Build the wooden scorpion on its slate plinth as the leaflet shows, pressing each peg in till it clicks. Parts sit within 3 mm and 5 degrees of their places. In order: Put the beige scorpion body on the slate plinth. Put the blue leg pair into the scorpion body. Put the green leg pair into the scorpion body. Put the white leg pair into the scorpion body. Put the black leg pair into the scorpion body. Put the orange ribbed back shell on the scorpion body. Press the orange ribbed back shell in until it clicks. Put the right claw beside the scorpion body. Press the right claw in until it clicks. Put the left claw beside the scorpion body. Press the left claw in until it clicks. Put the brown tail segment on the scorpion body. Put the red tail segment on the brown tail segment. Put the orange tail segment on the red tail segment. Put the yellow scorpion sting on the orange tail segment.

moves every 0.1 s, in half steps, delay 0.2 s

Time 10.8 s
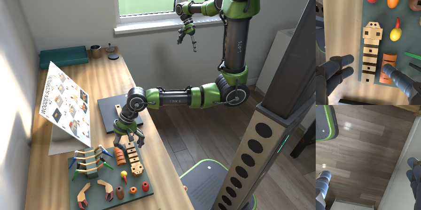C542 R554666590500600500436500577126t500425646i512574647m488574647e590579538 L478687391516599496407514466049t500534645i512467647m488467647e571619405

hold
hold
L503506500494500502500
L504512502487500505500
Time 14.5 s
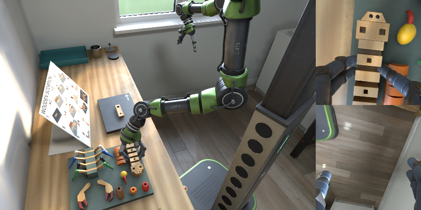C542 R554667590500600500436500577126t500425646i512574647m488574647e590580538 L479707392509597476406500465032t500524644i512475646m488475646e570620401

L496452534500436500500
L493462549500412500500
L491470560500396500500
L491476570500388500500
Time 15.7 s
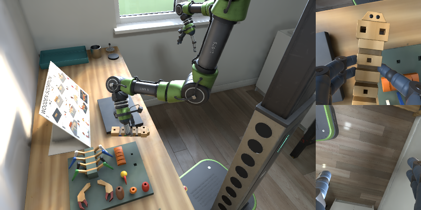C542 R554667590500600500436500577126t500425646i512574647m488574647e590580538 L473695423519598507516504401032t500524644i512475646m488475646e539621408

L439492616525388506500
L455484609522386496500
L471480599518386484500
L487476591512390473500
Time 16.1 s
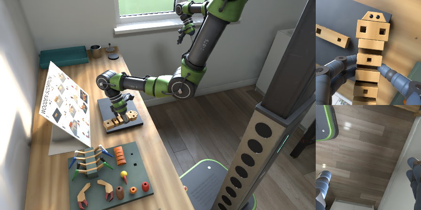C542 R554667590500600500436500577126t500425646i512574647m488574647e590580538 L459696443498597525567520429032t500524644i512475646m488475646e528619412

L504474583503394462500t500469486i500527489m500528489
L502480580500398462500
L483492579502400470500
L470510569502414483500
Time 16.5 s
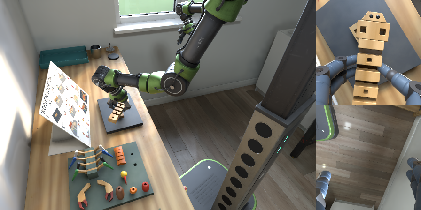C542 R554667590500600500436500577126t500425646i512574647m488574647e590580538 L456693459492596528598514483032t500524644i512475646m488475646e522616415

L471524551502438493500
L482528529503464498500
L491520512
hold
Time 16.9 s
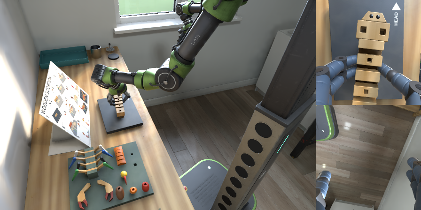C542 R554667590500600500436500577126t500425646i512574647m488574647e590580538 L452694470491597524595501531032t500524644i512475646m488475646e517614418

hold
hold
hold
L503506500498498501500
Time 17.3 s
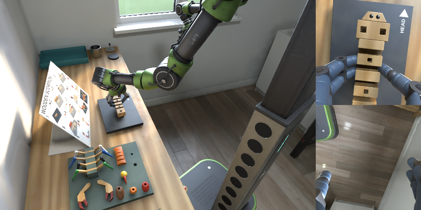C542 R554667590500600500436500577126t500425646i512574647m488574647e590580538 L451696472490597524593500538032t500524644i512475646m488475646e515614419

L504514499498496501500
L504522499498496501500
L504522499
L503520498
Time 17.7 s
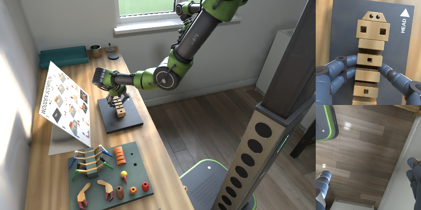C542 R554667590500600500436500577126t500425646i512574647m488574647e590580538 L451698472489597524592501539032t500524644i512475646m488475646e515614419

L503514498
L502512499
L502510499
hold
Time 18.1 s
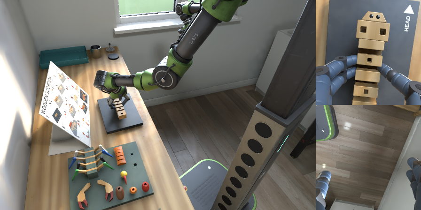C542 R554667590500600500436500577126t500425646i512574647m488574647e590580538 L452701472489597523592501539032t500524644i512475646m488475646e515613419

L502502499
Lt500470487m500528488
hold
L502498499
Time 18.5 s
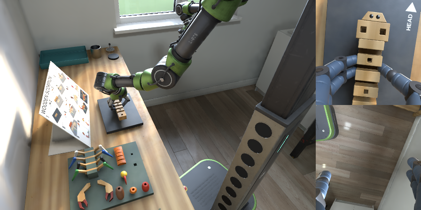C542 R554667590500600500436500577126t500425646i512574647m488574647e590580538 L451703472489597523592501540032t500524644i512475646m488475646e514613420

hold
L502500499
L502504499
L502508499
L502510499
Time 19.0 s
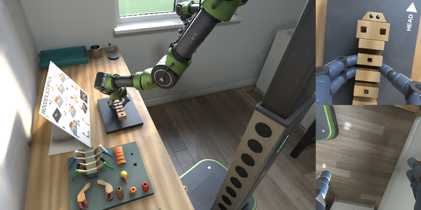C542 R554667590500600500436500577126t500425646i512574647m488574647e590580538 L451703472489597523592501540032t500525644i512476646m488475646e514613420

L502512499
L503516500
L503520500
L503524500
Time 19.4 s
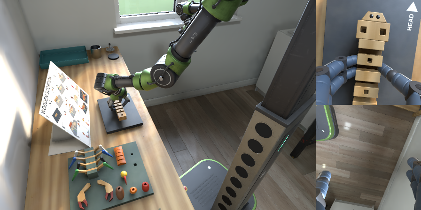C542 R554666590500600500436500577126t500425646i512574647m488574647e590580538 L451704472489597524592501540032t500525644i512476646m488475646e513612420

L502526499t500468485i500526490m500526490
hold
L502524499
hold
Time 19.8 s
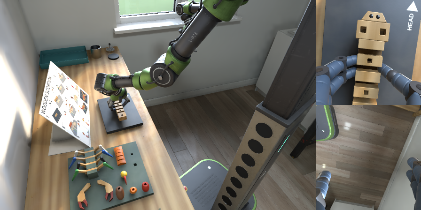C542 R555666590500600500436500577126t500425646i512574647m488574647e590579538 L452704472489596524592501539032t500524643i512476646m488475646e511611421

hold
L502512499t500476491i500520494m500521494
L502502499t500492498i500507499m500507499
L502500499t500501500i500499500m500499500
L502500499t500502500i500498500m500498500
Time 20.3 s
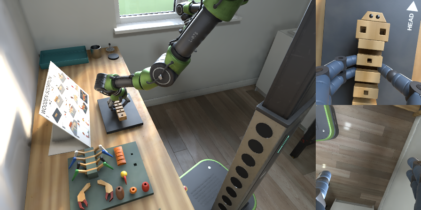C542 R555666590500600500436500577126t500425646i512574647m488574647e590579538 L452704472489596524592501540032t500524643i512475646m488475646e511611421

Lt500502500i500497500m500497500
L503494498t500503500i500496500m500496500
L502476496t500513501i500487500m500488500
L501456492500506500500t500526501i500480500m500480500
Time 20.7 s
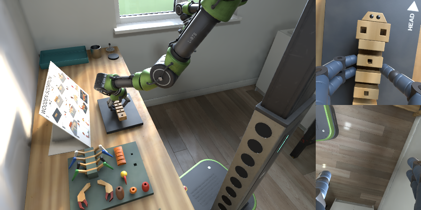C542 R554667590500600500436500577126t500425646i512574647m488574647e590580538 L451705472489597523592501539038t500528643i512473646m488472646e513612420

L497446470500530500500t500528501i500474500m500475500
L488446446500558500500t500525501i500473500m500473500
L480456422498582501500t500522501i500474500m500472500
L474466411498598501500t500514501m500481500
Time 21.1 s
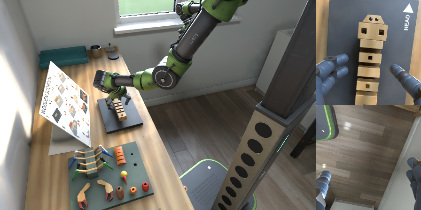C542 R554667590500600500436500577126t500425646i512574647m488574647e590580538 L451701472489597523593501538071t500546645i512458647m488458646e514613419

L466478407497604505500t500510499i500490499
L461486408496606508500
L466488407496606508500t500502500
L476488404495608504500t500501500
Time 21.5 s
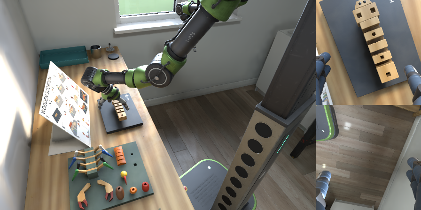C542 R554667590500600500436500577126t500425646i512574647m488574647e590580538 L447694458500597526599504486126t500573646i512427647m488426647e507610419

L490484399493610498500
L500482396489610493500
L497482396491610495500
L491484398492610496500
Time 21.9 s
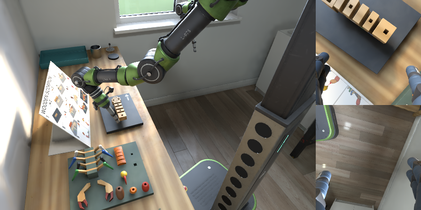C542 R554667590500600500436500577126t500425646i512574647m488574647e590580538 L442692443511597522574506433126t500575645i512426646m488426647e501606419

L487486399494612499500
L484486398496612501500
L484488398497612502500
L482488400498612504500
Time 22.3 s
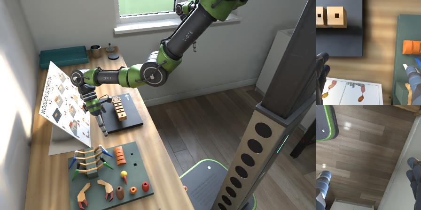C542 R554667590500600500436500577126t500425646i512574647m488574647e590580538 L441690426522597508522503402126t500575645i512426646m488426647e504609416

L482490400498612504500
L482490400498612504500
L484494401500610503500
L483496404500606503500
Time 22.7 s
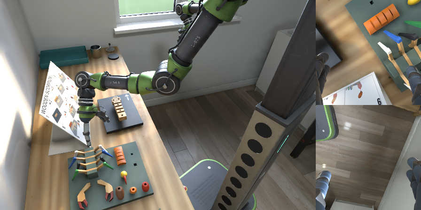C542 R554667590500600500436500577126t500425646i512574647m488574647e590580538 L438688412522597495468503405126t500575645i512426646m488426647e515615411

L485502413500596503500
L486510424501584504500
L490520445499562506500
L493526462501540504500
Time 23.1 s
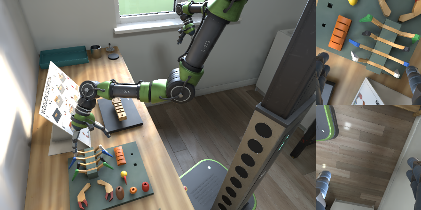C542 R554667590500600500436500577126t500425646i512574647m488574647e590580538 L434688394515598484416504446126t500575645i512426646m488426647e526619405

L497522480500520503500
hold
hold
hold
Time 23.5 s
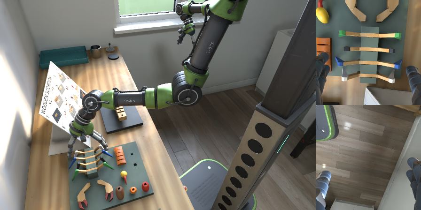C542 R554666590500600500436500577126t500425646i512574647m488574647e590580538 L433691387508598481404502471126t500575645i512426646m488426647e530620403

hold
hold
Lt500505498i500495498m500495498
Lt500514493i500486493m500486493
Lt500522486i500477486m500477486
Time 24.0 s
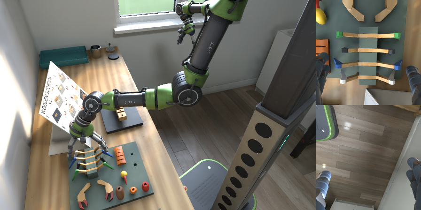C542 R554667590500600500436500577126t500425646i512574647m488574647e590580538 L432692386507598480404502472126t500575645i512426646m488426647e530620403

Lt500522484i500477484m500477484
Lt500515488
hold
hold
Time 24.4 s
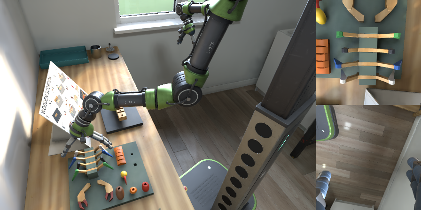C542 R554667590500600500436500577126t500425646i512574647m488574647e590580538 L432692386507598480404502472126t500598631i512403633m488403633e530620403

hold
L503504500t500496503i500505503m500504503
L503510500498502501500t500487509i500513509m500513508
L504516502i500513508
L501518502t500489507i500511507m500511507
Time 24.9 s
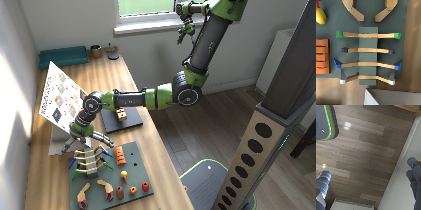C542 R554667590500600500436500577126t500425646i512574647m488574647e590580538 L432692386507598480404502472126t500600629i512402631m488400631e530620403

L503520500t500492505i500508505m500509506
L501520502m500506504
L503518500t500496503
L503518500t500494503i500505503m500506503
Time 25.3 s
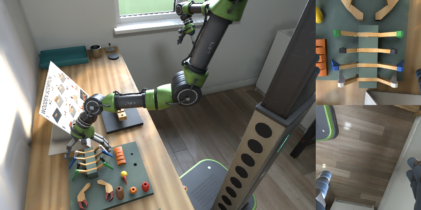C542 R554667590500600500436500577126t500425646i512574647m488574647e590580538 L432695387507598480404501473126t500587638i512415640m488414640e530619403

Lt500499501i500500501m500501501
Lt500494503i500505503m500506503
Lt500502500i500498499m500498500
Lt500502499m500498499
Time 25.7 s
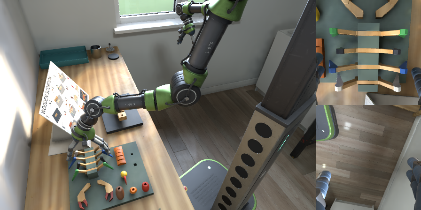C542 R554667590500600500436500577126t500425646i512574647m488574647e590580538 L432698387507598480404501473126t500583641i512418642m488418642e529619403

Li500497498
hold
Lt500490505m500510505
hold
hold
